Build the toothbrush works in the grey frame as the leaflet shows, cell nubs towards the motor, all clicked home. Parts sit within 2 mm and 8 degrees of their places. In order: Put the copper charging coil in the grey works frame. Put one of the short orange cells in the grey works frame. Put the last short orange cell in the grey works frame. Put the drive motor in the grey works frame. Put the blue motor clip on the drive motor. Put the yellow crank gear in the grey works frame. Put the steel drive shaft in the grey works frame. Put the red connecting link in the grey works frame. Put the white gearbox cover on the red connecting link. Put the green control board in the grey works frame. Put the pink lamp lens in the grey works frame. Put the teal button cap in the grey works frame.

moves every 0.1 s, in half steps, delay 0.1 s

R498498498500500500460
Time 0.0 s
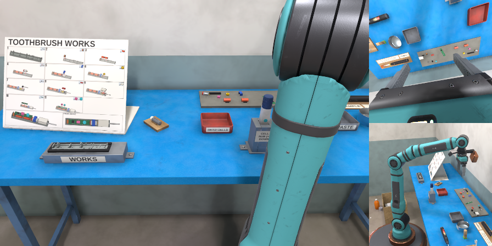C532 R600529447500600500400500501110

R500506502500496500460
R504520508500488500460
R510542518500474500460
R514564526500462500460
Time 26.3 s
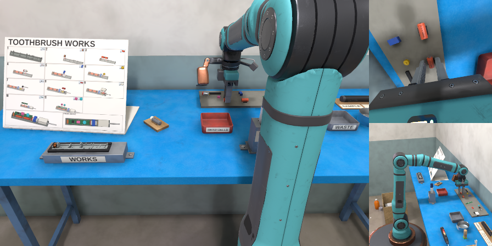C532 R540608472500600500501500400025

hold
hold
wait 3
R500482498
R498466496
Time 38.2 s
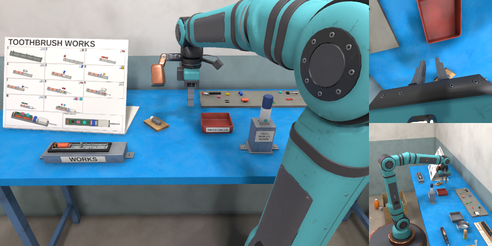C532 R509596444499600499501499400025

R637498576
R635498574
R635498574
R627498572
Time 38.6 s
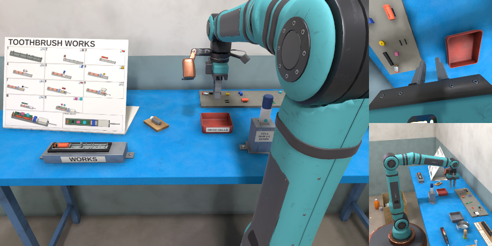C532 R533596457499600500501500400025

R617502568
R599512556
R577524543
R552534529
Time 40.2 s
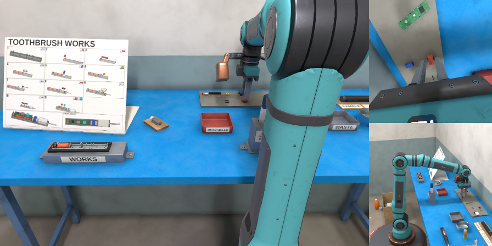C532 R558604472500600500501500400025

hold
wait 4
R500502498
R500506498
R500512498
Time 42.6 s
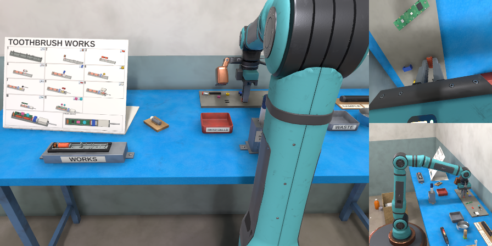C532 R558607472500600500501500400013

R476434486
R450438468
R424452454
R398470436
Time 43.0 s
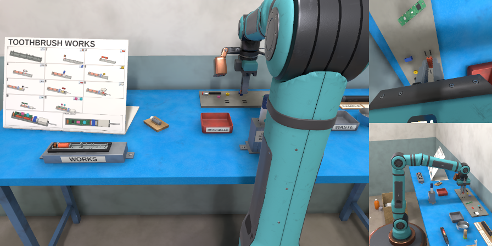C532 R552597469500600500500500400013

R380484426
R370496420
R366498418
R366500418
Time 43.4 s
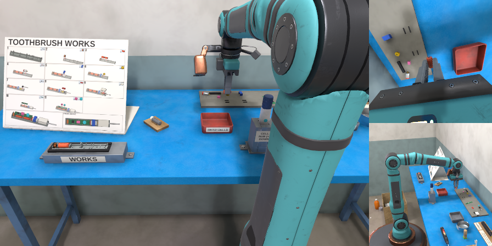C532 R531594456501600500500500400013

R366498416
R366498416
R366498416
R366500416
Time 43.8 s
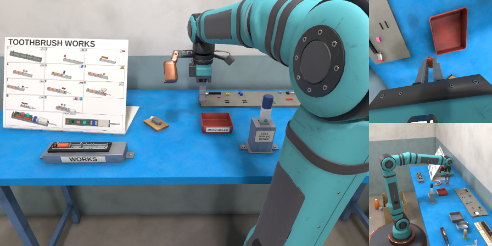C532 R508594441501600500500500400013

R366500416
R366500416
R366498418
R364498418
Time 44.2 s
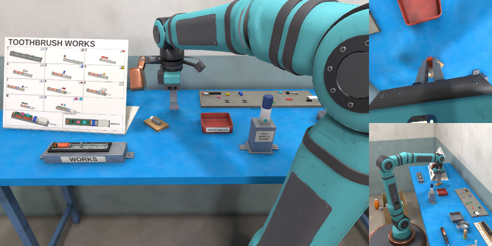C532 R484594427501600500500500400013

R364498418
R364498416
R366498416
R366500418
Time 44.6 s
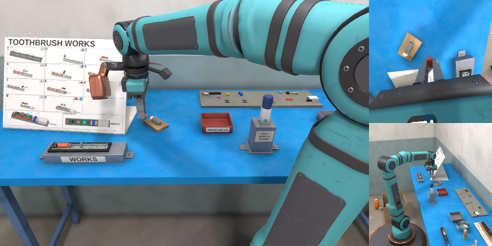C532 R460594412501600500501500400013

R368500418
R376500424
R386498430
R404498442
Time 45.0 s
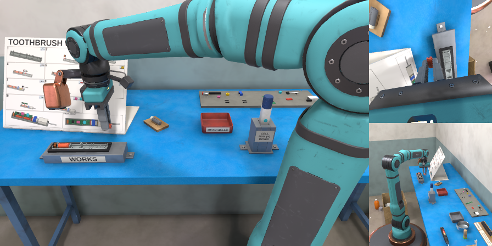C532 R437594399501600500501500400013

R422500452
R446506464
R464510476
R482512488
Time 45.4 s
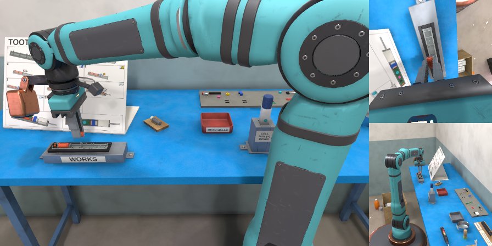C532 R424595390500600500501500400013

R494508494
R500504498
R502500498
hold
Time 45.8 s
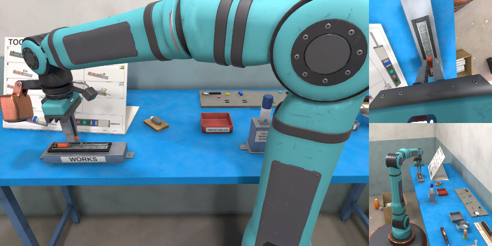C532 R422597390500600500500500400013

hold
hold
hold
R504498498
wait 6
R502500498500498500500
R502502498
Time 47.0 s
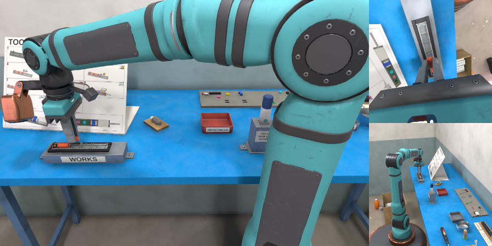C532 R423597390500600500501500400013

R502508498
R502512498
R502512498
R502508498
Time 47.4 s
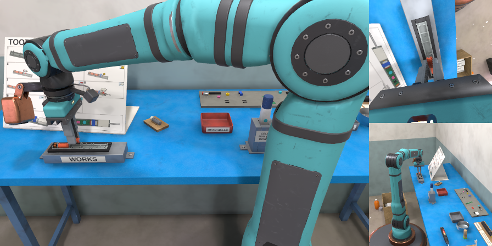C532 R423599390500600500501500400013

R502508498
R502510498
R502514498
R502518498
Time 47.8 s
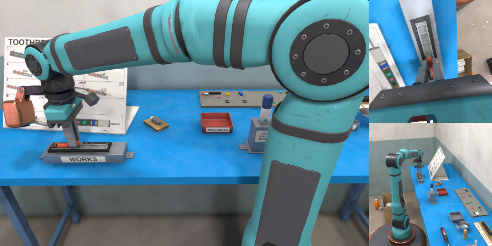C532 R423601390500600500501500400013

R502524498
R502530498
R502524498
hold
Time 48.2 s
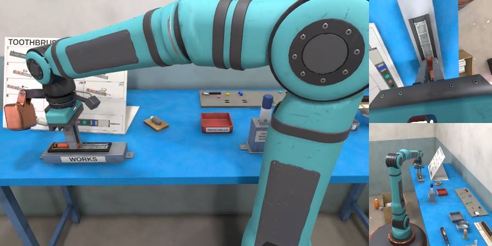C532 R423603390500600500501500400013

R502506498
R502494498
R502490498
hold
hold
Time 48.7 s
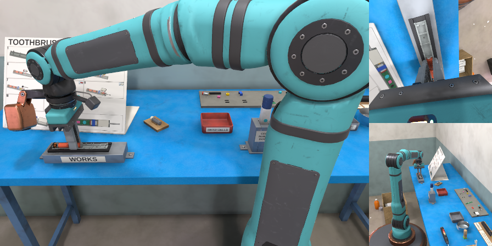C532 R423602390500600500501500400013

R502494498
hold
hold
hold
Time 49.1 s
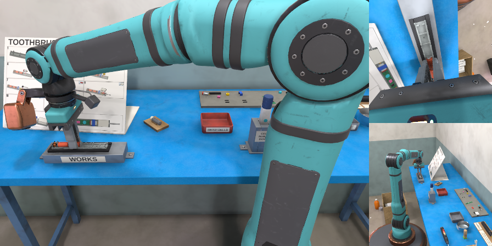C532 R423602390500600500501500400013

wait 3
R502498498
R502500498
R500500498
R500502498
R500502498
R502504498
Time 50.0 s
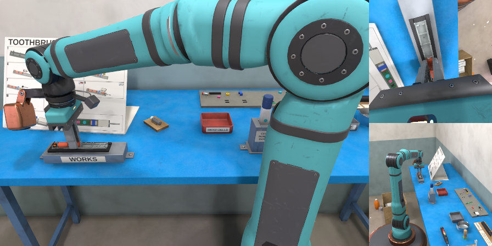C532 R422602390500600500501500400013

hold
hold
R502500498
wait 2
R502500498500500500512
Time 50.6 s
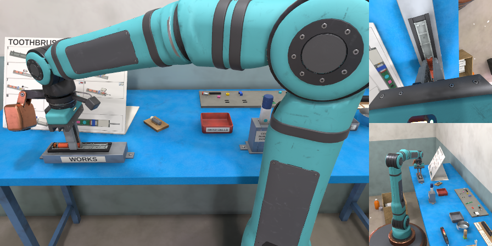C532 R423603390500600500501500400013

hold
hold
hold
R502492498
R502476498
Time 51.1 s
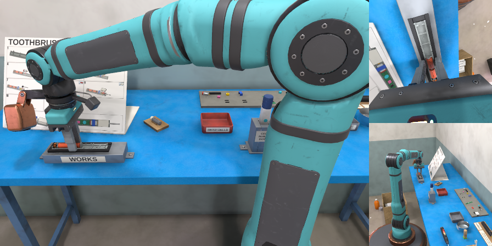C532 R423603390500600500501500400025

R512464504
R528458514502498500500
R554466529
R579474545502496502500
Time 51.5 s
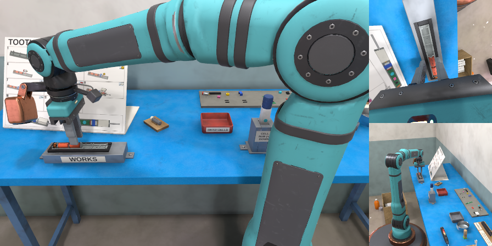C532 R426597392500600500502500400025

R599482556500496502500
R610488565500496502500
R611488568502496502500
R613490571
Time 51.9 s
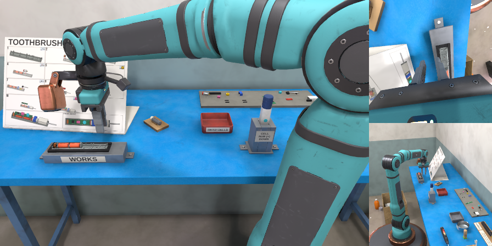C532 R444595403498600500505500400025

R612490574
R612492575502500500500
R611492577
R609494579502502500500
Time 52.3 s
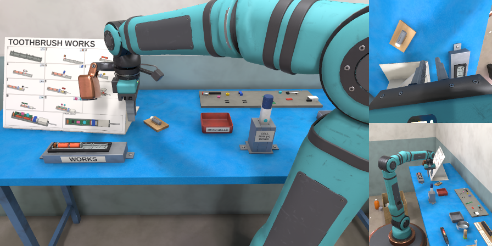C532 R464593416497600500505501400025

R605494585502504500500
R603496589502508500500
R599496592500510500500
R598498593500512498500
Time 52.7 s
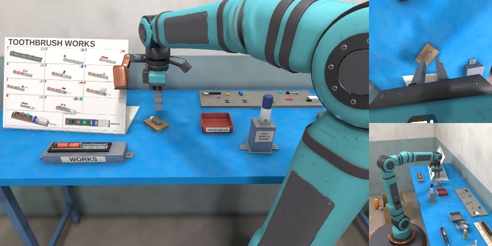C532 R482593432496600501501501400025

R593500597500514498500
R589502601502518496500
R583504605502520496500
R578504609502524496500
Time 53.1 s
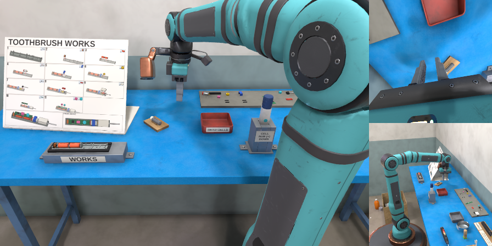C532 R498593450497600501492501400025

R576504611500526496500
R573506615500528496500
R568508615499528496500
R565514611499528496500
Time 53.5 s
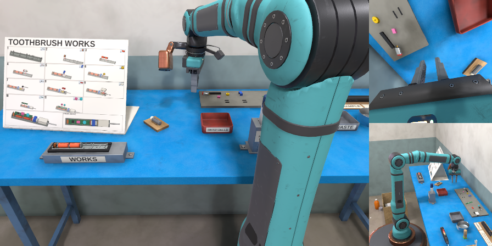C532 R511594469498600500475500403025

R557520599500526498500
R547530582501522498500
R530536557501514497500
R516538530501508497500
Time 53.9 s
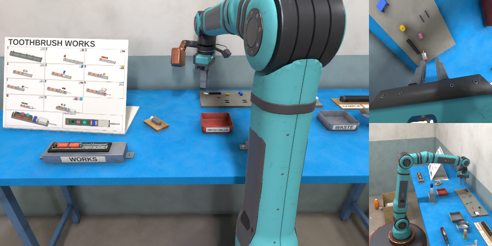C532 R519599485500600500462500407025

R507530512
R503520501
hold
R499504498
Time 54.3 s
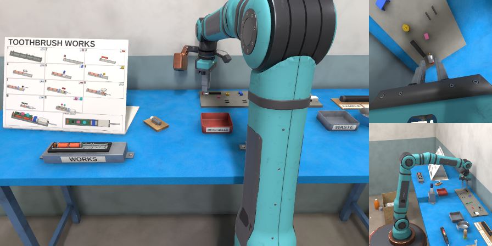C532 R520604487500600500461500408025

hold
hold
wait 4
R502506499
R501514497
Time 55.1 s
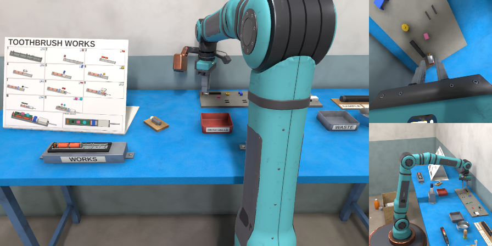C532 R520604487500600500461500408025

R501518497
R501512497
R501506497
hold
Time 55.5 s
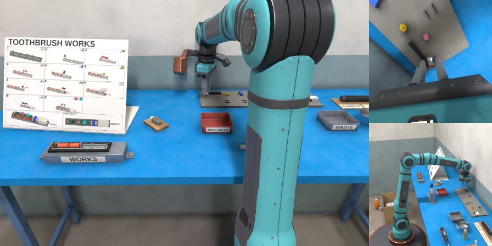C532 R520607487500600500461500408025

hold
hold
R500498500500500500475
hold
hold
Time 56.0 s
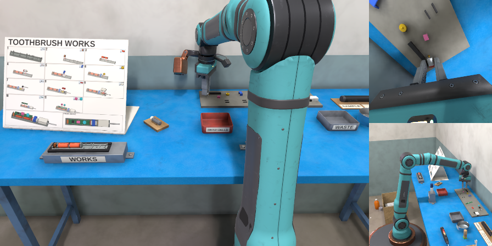C532 R520608487500600500461500408013

hold
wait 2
R501482497
R500466496
R495444489500498500500
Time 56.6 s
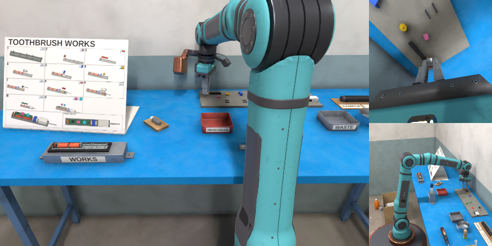C532 R520605487500600500461500408013

R490434476501496502500
R476436454501490502500
R463448427501484502500
R450468406501480502500
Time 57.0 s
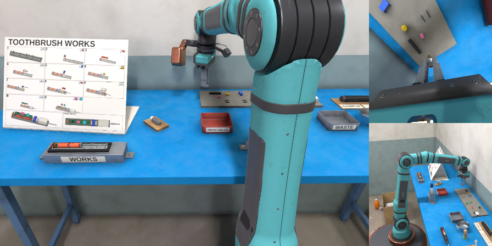C532 R517595480500600500466500406013

R442478393501478502500
R437488388501476502500
R435490388501476502500
R434492391500478502500
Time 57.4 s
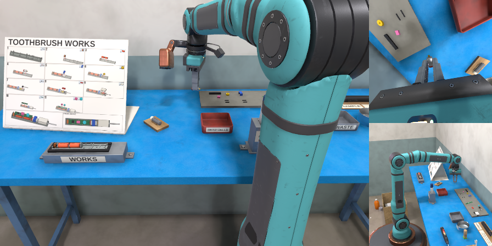C532 R506592461499600501480501402013

R431492391498480502500
R426494395498482502500
R421496396498484502500
R419496400500486502500
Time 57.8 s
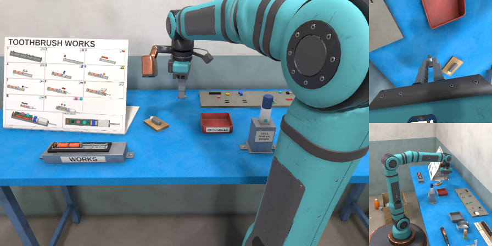C532 R493592442498600501491501400013

R416496402500488502500
R412498405498490502500
R408498407498490500500
R406500410498492500500
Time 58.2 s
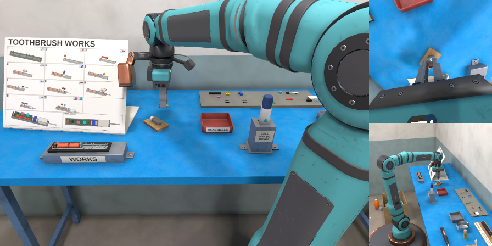C532 R477592425498600501498501400013

R403500413
R400500416498496500500
R399500419
R397502421
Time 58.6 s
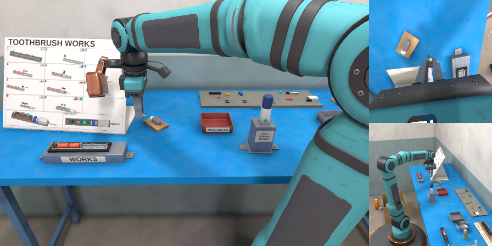C532 R460592410500600501502501400013

R398504422
R397504426
R401504432500502500500
R413504440
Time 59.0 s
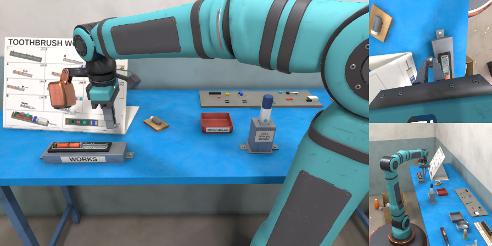C532 R442593397500600501502501400013

R429506451
R448508463
R466510476
R482510486
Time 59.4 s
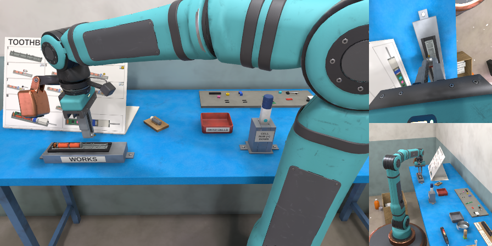C532 R432595390500600501501501400013

R494510494
hold
hold
hold
